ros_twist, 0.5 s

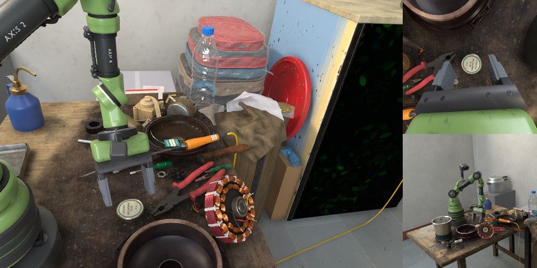R 198 -86 56, -23 -40 -88, -87 49 1, 68. Camera -67 -388 455, 71 42 -56, 55 -83 7

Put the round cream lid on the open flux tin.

twist: {linear: {x: 0.000, y: -0.002, z: -0.007}, angular: {x: -0.02, y: 0.00, z: 0.04}}
gripper: {position: 0.068}
